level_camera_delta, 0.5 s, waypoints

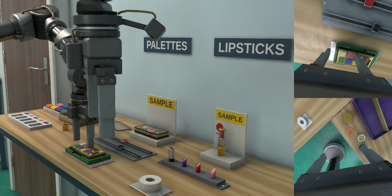R -71 124 483, 0 100 0, 29 0 -96, 110. L -201 328 1003, 0 100 0, 65 0 -76, 76. Camera 1207, 0 19 98, 100 0 0

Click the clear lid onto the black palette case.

R500500501 L506469519500486500500
